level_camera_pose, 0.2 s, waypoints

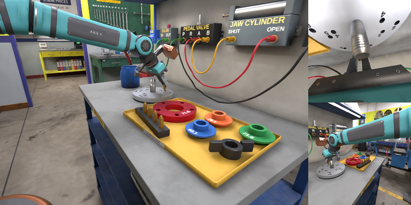R 54 198 818, 50 80 32, -54 0 84, 12. Camera 262, 0 34 94, 100 0 0
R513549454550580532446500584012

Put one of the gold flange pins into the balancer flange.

R513552454550580532446500584000
